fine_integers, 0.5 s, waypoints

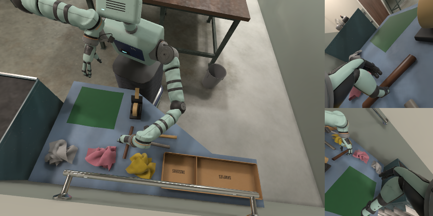R 402 -49 281, 0 0 -100, 100 0 0, 81, tips 13 -10 103, 18 89 104, 3 90 105. L 616 213 25, 0 0 -100, -22 98 0, 35, tips 13 -16 104, 18 -63 105, 4 -63 105. Base. Camera 752 379 875, -44 -7 -90, -37 92 11
40181,-4886,28073,-22206,-22211,41,8060,1258,-1032,10331,1784,8896,10429,337,8961,10529,61649,21261,2484,-3436,31194,-13,3523,1261,-1556,10447,1756,-6346,10535,370,-6333,10489,0,0,0

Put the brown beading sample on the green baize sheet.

40196,-4881,28067,-22207,-22214,22,8060,1258,-1031,10331,1785,8896,10429,337,8961,10529,61669,21293,1053,-3435,31198,-16,3531,1279,-1542,10427,1832,-6340,10535,367,-6325,10493,0,0,0
